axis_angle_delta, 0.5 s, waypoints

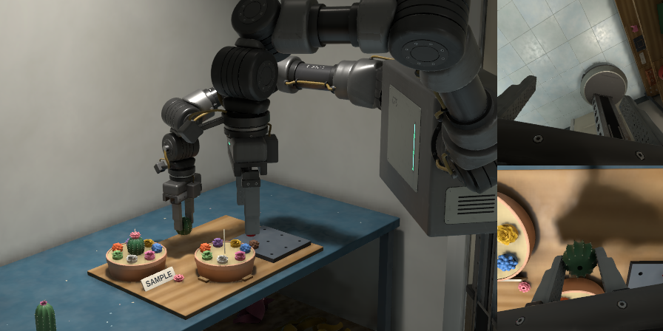R 568 -453 99, 1 0 -100, -59 -81 0, 40. L 487 399 452, 0 0 -100, 0 -100 0, 110. Camera 601 1545 897, -10 -95 -31, -99 11 -2

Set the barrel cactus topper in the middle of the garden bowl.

right position: -9.5 12.3 6.6; rotation: 0.48 0.87 -0.06 0.4; gripper: 3.8
left position: 0.0 0.0 0.0
